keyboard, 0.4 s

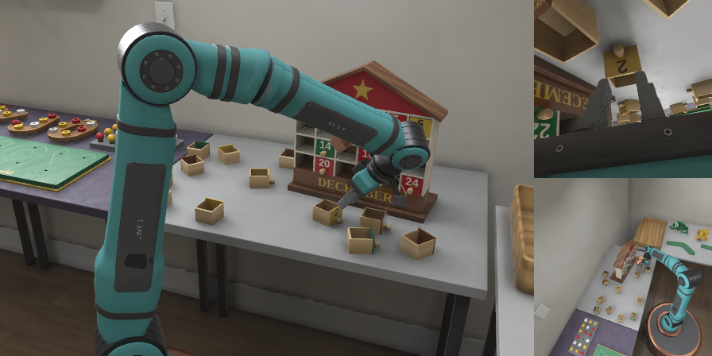R 200 594 1135, -44 80 41, -68 0 -73, 30. Base. Camera 671, 0 43 90, 100 -1 0

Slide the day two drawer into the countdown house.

> a8 f40 w8
